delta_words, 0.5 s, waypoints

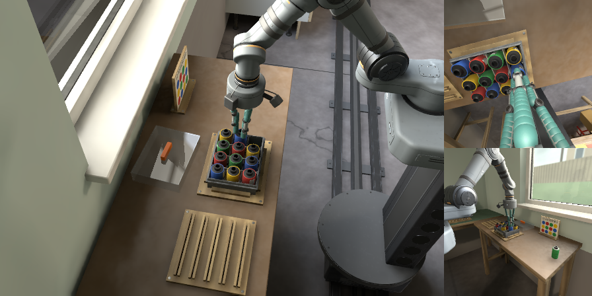R 71 946 846, -2 100 1, -33 -2 94, 17. Base. Camera 1046, 1 77 63, 100 -1 0

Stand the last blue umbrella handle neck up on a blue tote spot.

R down 9 tipaway 0 open 15 B500500500
